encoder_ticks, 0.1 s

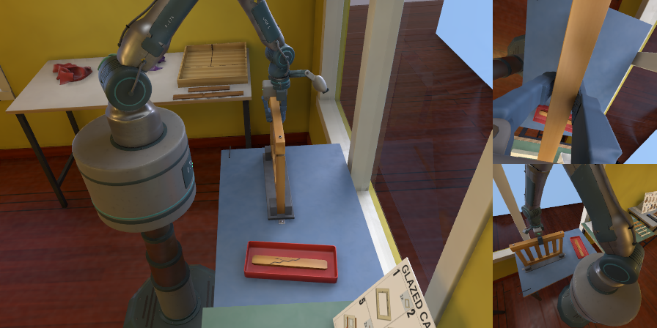R joints -26 41 113 0 26 115, 484 217 323, 1 1 -100, 100 0 1, 29. Torso joints 405. Camera 382 -1001 1119, -2 77 -64, 100 -2 -6
1758,2514,3332,2052,2339,3361,29,405

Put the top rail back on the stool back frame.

1758,2521,3330,2053,2335,3359,0,405
